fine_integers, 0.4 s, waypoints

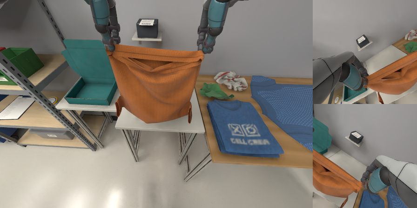R 566 -144 442, 0 0 -100, 100 -4 0, 0, tips 20 58 149, 31 67 154, 5 64 152. L 585 136 444, 1 0 -100, -100 4 -1, 0, tips 22 -53 151, 31 -69 154, 6 -66 153. Base. Head 0 48. Camera 217 0 585, 67 0 -74, 0 -100 0
56624,-14426,44231,22672,21703,49,0,1969,5836,14913,3099,6740,15395,548,6401,15173,58508,13629,44370,-21759,22610,-56,0,2164,-5286,15101,3079,-6857,15428,640,-6636,15300,0,0,0,5,8389

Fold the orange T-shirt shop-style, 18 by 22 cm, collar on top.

56339,-14401,45477,22675,21700,20,0,2420,7399,14197,2956,5197,14719,608,6072,15020,58192,13677,45650,-21805,22642,-122,0,2464,-7321,14231,2911,-5165,14704,613,-6097,15053,-1,20,0,3,8388
